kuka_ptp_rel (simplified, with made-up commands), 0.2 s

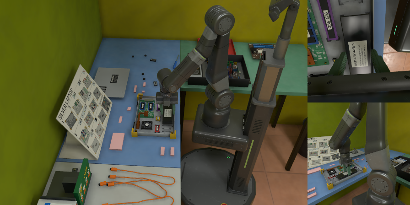R joints -34 16 121 2 48 -68, 312 100 42, -7 -1 -100, -98 -17 7, 52. Torso joints 373. Base. Camera 96 1314 1151, 18 -74 -65, -97 -24 0

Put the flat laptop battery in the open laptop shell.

PTP_REL {A1 0.18, A2 0.98, A3 -0.19, A4 0.12, A5 0.02, A6 -0.36}
GRIP(42.5)
